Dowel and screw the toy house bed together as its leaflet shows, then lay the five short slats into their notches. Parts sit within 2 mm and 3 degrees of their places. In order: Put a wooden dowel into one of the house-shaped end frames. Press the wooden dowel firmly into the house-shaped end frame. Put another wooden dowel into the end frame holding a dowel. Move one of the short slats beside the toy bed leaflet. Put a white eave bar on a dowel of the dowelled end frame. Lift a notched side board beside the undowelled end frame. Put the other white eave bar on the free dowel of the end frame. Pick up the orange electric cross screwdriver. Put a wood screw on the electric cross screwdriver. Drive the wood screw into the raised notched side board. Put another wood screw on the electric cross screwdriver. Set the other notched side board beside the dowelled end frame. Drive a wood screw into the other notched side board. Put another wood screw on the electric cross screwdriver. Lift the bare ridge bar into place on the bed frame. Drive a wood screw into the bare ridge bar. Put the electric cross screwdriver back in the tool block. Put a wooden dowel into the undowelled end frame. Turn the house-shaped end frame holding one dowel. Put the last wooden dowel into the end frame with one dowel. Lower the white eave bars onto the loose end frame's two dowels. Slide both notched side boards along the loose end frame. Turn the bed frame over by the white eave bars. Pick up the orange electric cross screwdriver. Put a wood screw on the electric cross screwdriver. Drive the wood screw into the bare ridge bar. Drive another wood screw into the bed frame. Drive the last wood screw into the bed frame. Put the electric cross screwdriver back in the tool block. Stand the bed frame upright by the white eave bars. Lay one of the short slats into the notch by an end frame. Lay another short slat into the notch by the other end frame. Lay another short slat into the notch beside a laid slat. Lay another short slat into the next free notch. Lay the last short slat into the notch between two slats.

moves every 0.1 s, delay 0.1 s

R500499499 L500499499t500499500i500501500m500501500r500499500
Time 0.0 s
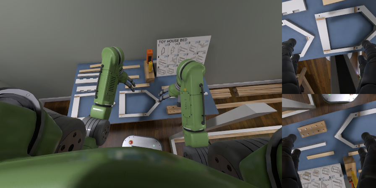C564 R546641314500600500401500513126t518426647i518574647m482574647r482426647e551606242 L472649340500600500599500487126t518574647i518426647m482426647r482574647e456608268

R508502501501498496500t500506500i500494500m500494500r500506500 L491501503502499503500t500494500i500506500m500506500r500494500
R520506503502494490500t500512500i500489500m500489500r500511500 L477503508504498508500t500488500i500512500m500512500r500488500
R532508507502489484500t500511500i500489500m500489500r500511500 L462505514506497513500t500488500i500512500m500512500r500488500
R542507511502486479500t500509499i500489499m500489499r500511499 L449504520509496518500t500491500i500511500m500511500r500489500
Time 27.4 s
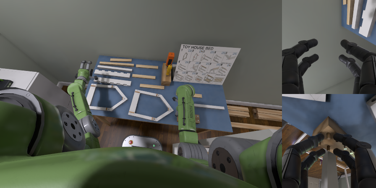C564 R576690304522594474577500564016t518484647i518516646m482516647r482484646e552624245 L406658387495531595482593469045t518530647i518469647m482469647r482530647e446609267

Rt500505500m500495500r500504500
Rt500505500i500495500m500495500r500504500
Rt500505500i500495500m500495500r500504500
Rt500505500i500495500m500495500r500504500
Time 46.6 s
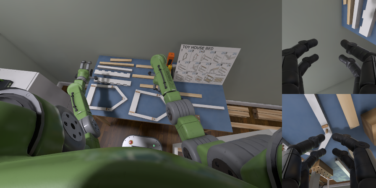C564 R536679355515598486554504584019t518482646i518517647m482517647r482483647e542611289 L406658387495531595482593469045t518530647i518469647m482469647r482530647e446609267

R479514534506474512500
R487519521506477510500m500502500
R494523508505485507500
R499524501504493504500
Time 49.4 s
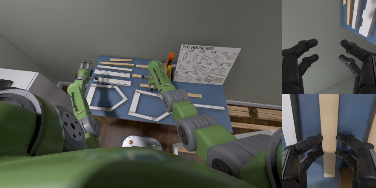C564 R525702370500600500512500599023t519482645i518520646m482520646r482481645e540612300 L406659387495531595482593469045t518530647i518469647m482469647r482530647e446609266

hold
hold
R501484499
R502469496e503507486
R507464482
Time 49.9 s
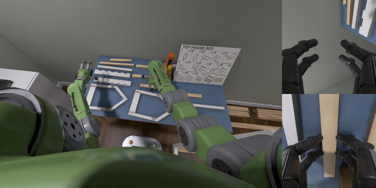C564 R525700370500600499512501599023t519482645i518521646m482520646r482481645e540613298 L406659387495531595482593468045t518530647i518469647m482469647r482530647e446609266

R514467465
R528474458500500500500
R541482460
R550490468
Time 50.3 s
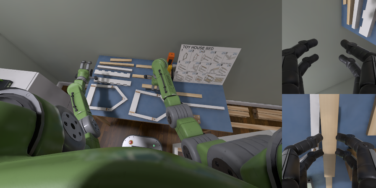C564 R534686356500600501512499599022t519482645i518520646m482520646r482481645e547622277 L406659387495531595482593469045t518530647i518469647m482469647r482530647e447609267

R555494477
R559498485
R560500492
R561501499
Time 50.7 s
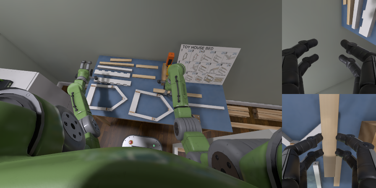C564 R554684348499600500512500599022t519482645i518521646m482520646r482481645e552623270 L406659387495531595482593469045t518530647i518469647m482469647r482530647e446609267

R561503505
R559506514
R556508521
R549511528
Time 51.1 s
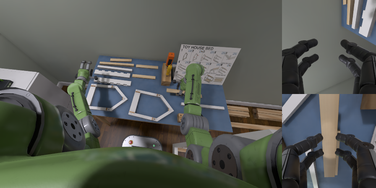C564 R582686351499600499512501599022t519482645i518521646m482520646r482481645e563621279 L406659387495531595482593469045t518530647i518469647m482469647r482530647e446609267

R542514532501501499500
R529518531
R518520526
R508520515
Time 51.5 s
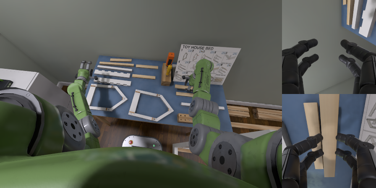C564 R597694364499600499513501599022t519482645i518521646m482520646r482481645e572612296 L406659387495531595482593468045t518530647i518469647m482469647r482530647e446609266

R502518505t499537477i501447459m501448460r501550463
R500514499
R500508499
R500504499
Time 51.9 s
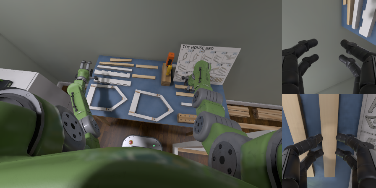C564 R599701366499600499513501599022t518482645i518520645m482520646r482481645e573611299 L406659387495531595482593469045t518530647i518469647m482469647r482530647e446609266

R499502500
hold
hold
hold
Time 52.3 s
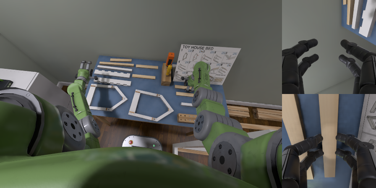C564 R599702367500600500513500599022t518482645i518520645m482520645r482481645e574611299 L406659387495531595482593469045t518530647i518469647m482469647r482530647e446609266

Rt500520491i500468485m500468485r500530486
Rt500499500i500499500m500499500r500501500
Ri500501500m500501500r500499500
Rt500499500i500502500m500501500
Ri500502500m500501500r500499500
Rt500499500i500502500m500502500r500499500
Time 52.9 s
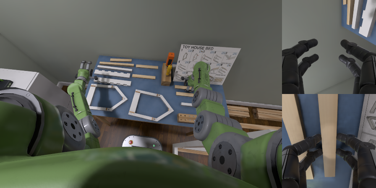C564 R599702367500600500513500599028t518479646i518522646m482522646r482479646e574611299 L406659387495531595482593469045t518530647i518469647m482469647r482530647e446609267

Rt500495500i500505500m500506500r500495500
Rt501493501i500506501m500507501r500493501
Rt501495501i500507501m500507501r500492501
Ri500506501m500506501r500493501
Ri500505501m500505501r500494501
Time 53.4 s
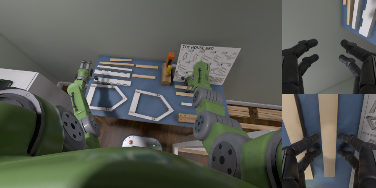C564 R599702367500600500513500599038t518473646i518527646m482527646r482474646e574611299 L406659387495531595482593469045t518530647i518469647m482469647r482530647e446609267

Rm500504501
hold
hold
R500486498i500501501r500498501e501500502 L486499501e494506506
R500470498500499500500m500502501e496507490 L471499503e487508512
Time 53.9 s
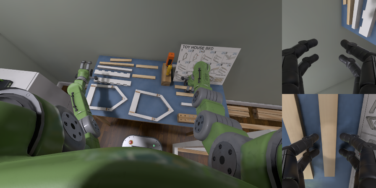C564 R599702367500600500513500599042t519472647i518530647m482530647r482470646e574611300 L406659387495531595482593469045t518530647i518469647m482469647r482530647e446609267

R500459500501493499500i500498500m500498500r500502500 L460499504
R498458498502486497500i500497499r500503499 L455500504
R497462499503479496500m500497499r500503499 L458499504
R496471499503473495500r500502500 L466499503
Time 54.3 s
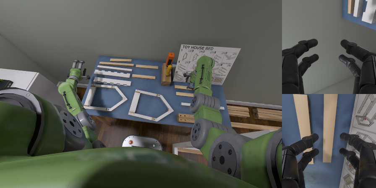C564 R599685367503600503498497600041t519472647i518529647m482530647r482470647e570615291 L388659389495531595482593469045t518530647i518469647m482469647r482530647e436612275

R494475501504471494500 L481499501
R492476502504470494500
R490475503504470495500
R488474503504470495500
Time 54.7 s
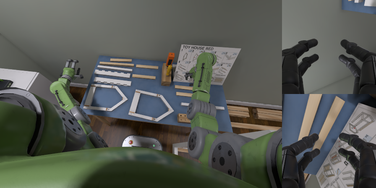C564 R596674368508599512456493589040t519472647i518528646m482528646r482472647e566618286 L381659390495531595482593469045t518530647i518469647m482469647r482530647e433612277

R486473504504470494500
R483471505504470494500 L500499499
R480468506504471494500
R478466507504471495500
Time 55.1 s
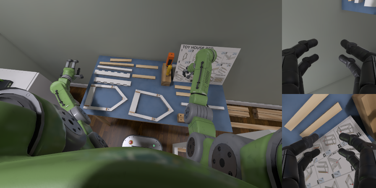C564 R589662370510597522420494560040t519472647i518528646m482528646r482472647e563619284 L381659390495531595482593469045t518530647i518469647m482469647r482530647e433612277

R477464508504472495500
R477463507504475495500
R480465507503479497500
R484470505502484498500
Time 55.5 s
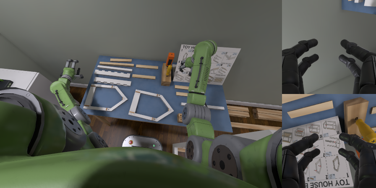C564 R579647374507595532403499524040t519472647i518528646m482528646r482472647e560616285 L381659390495531595482593469045t518530647i518469647m482469647r482530647e433612277

R491482503501491499500
R498494500
hold
hold
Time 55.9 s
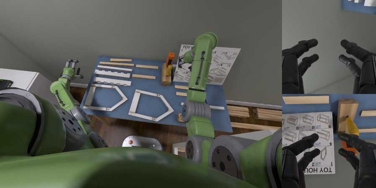C564 R575640376504594533401500513040t519472647i518528646m482528646r482472647e560614286 L381659390495531595482593469045t518530647i518469647m482469647r482530647e433612277

hold
hold
B496500500
B484500500
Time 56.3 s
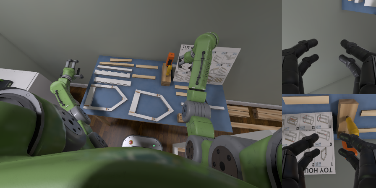C564 R575640376504594533401500513040t519472647i518528646m482528646r482472647e560614286 L381659390495531595482593469045t518530647i518469647m482469647r482530647e433612277

B468500500
B455500500
B449499501
B450499501
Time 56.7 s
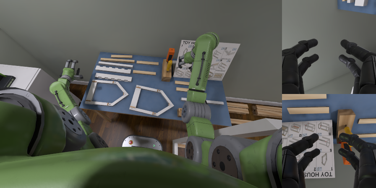C564 R575640374504594533401500513040t519472647i518528646m482528646r482472647e560614284 L381659389495531595482593469045t518530647i518469647m482469647r482530647e433612275

B460500500
B476500500
hold
hold
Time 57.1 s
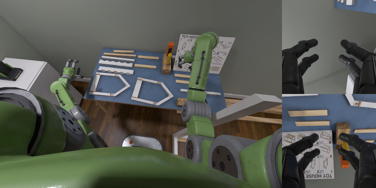C563 R576639378504594534401500513040t519472647i518528646m482528646r482472647e561614291 L382658392495530595482594470045t518530647i518469647m482469647r482530647e433612282

hold
hold
hold
hold
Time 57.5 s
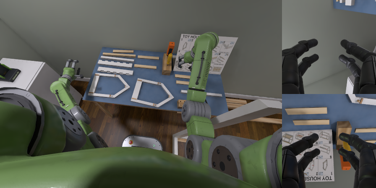C564 R575641375504594533401500513040t519472647i518528646m482528646r482472647e560614284 L381659389495531595482593468045t518530647i518469647m482469647r482530647e433612275

hold
hold
hold
hold
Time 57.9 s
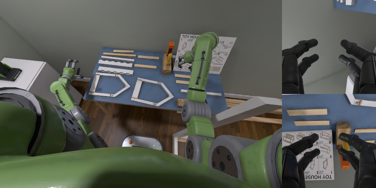C564 R576640376504594533401500513040t519472647i518528646m482528646r482472647e560614287 L381659391495531595482593469045t518530647i518469647m482469647r482530647e433612278

R501500499 L500500499
R500504497e500506500 L500503497e500506500
R500512496e500514500 L500511497e500514500
R500520498e500520501 L501520498e500520501
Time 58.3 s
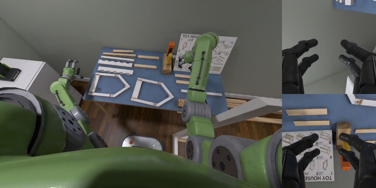C564 R575641376504594533401500513040t519472647i518528646m482528646r482472647e560613286 L381659390495531595482593469045t518530647i518469647m482469647r482530647e433611277

R501525500e500522500 L501525500e499523502
R501526500e500523500 L501526500e499524501
R501524499e500523500 L500523499e500523501
R501521499e500522501 L500520498e500522500
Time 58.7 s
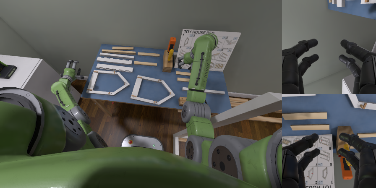C564 R576642376504594533401500513040t519472647i518528646m482528646r482472647e560613285 L381661390495531595482593469045t518530647i518469647m482469647r482530647e433611277

R500520498e500522501 L501519498e500522500
R500520498e500522501 L501520499e500522501
R501521499e500522501 L501521499e500522501
R501519500e500520502 L500518499e500521500
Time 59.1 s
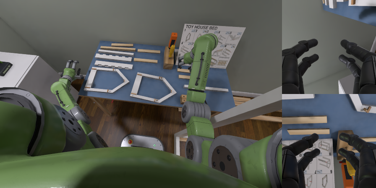C564 R575642376504594533401500513040t519472647i518528646m482528646r482472647e560614286 L381660390495531595482593469045t518530647i518469647m482469647r482530647e433611278

R501512499e500516503 L500512499e500516500
R500504499
hold
L501499499
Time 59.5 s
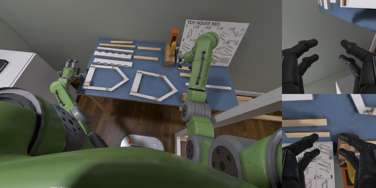C564 R575640376504594533401500513040t519472647i518528646m482528646r482472647e560614286 L381659390495531595482593469045t518530647i518469647m482469647r482530647e433612277

hold
hold
R512505493499493499500t500502500i500497500m500497500r500503500
R524509486497486498500t500507498i500491498m500491498r500510497
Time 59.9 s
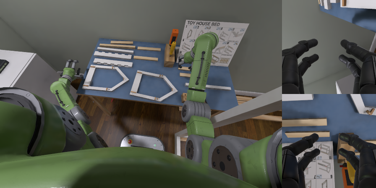C564 R576641376504594533401500512040t519472647i518528646m482528646r482472647e560614286 L381659390495531595482593469045t518530647i518469647m482469647r482530647e433612277

R532510481496480497500t500502500i500498500m500498500r500502500
R535508480496475496500t500506499i500491498m500491498r500510498
R535508480495472496500t500498501i500503501m500502501r500497501
R533507481494472496500
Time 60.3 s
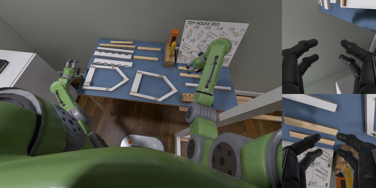C564 R591646367498596527404505474027t519478646i518521645m482521645r482480646e568616284 L381659390495531595482593469045t518530647i518469647m482469647r482530647e433612277

R529506483494472496500
R526506485495472495500
R523506487495472495500 L500499499
R520507489495472495500m500501500
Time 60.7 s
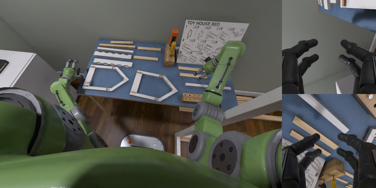C564 R602648361495598518420507440034t519475646i518525646m482525646r482475646e572615284 L381659390495531595482593469045t518530647i518469647m482469647r482530647e433612277

R516508491495472495500
R513510492494473495500
R510511494494473496500
R507513495495473496500
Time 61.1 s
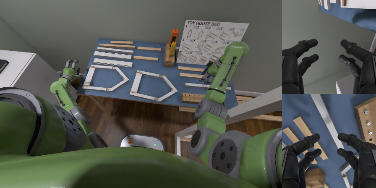C564 R608652357496600508452505412035t519475647i518526646m482525646r482475646e576614287 L381659390495531595482593469045t518530647i518469647m482469647r482530647e433612277

R504515497496475496500
R502516498496479496500
R500519499498487497500
R500521499500494499500
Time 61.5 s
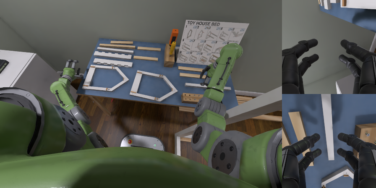C564 R610659356499600500485500401035t519475647i518526646m482525646r482475646e576615289 L381659390495531595482593469045t518530647i518469647m482469647r482530647e433612277

R500514498500498499500
R500505499
R500500499
hold
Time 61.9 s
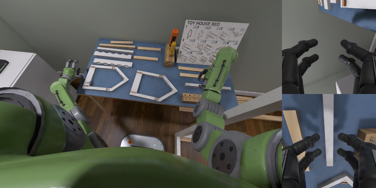C564 R610665356500600500488500401035t519475647i518526646m482525646r482475646e575617288 L381659390495531595482593469045t518530647i518469647m482469647r482530647e433612277

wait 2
R499508499500500501500
R498517499
R499520499
R500517499
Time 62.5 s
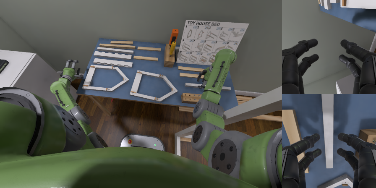C564 R610668356499600500488500401035t519475647i518526646m482525646r482475646e575618288 L381659390495531595482593469045t518530647i518469647m482469647r482530647e433612277

R500514499
R499511499
R500506499
hold
